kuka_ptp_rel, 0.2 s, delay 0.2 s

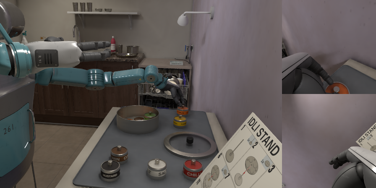R joints 60 52 0 139 -107 61 -57, 445 -158 408, 19 98 9, 98 -18 -10, 96, tips 15 -12 123, 21 106 124, 4 106 125. L joints 80 41 -49 56 -145 59 -96, 762 447 67, 49 -28 -83, -49 -87 0, 11, tips 15 -29 124, 15 -65 125, 6 -43 74. Torso joints 212. Camera 606 -710 456, -4 96 -29, 100 5 2

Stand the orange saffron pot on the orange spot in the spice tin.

R: PTP_REL {A1 0.02, A2 -0.03, A3 -0.08, A4 -0.06, A5 -0.04, A6 -0.01, A7 -0.03}
L: PTP_REL {A1 0.04, A2 -0.08, A3 -0.02, A4 -0.20, A5 0.02, A6 -0.08, A7 -0.08}
L: GRIP(0.6)
L: SET_thumb({thumb_x 0.2, thumb_y -2.0, thumb_z 0.0})
L: SET_index({index_x 1.1, index_y 2.6, index_z 0.1})
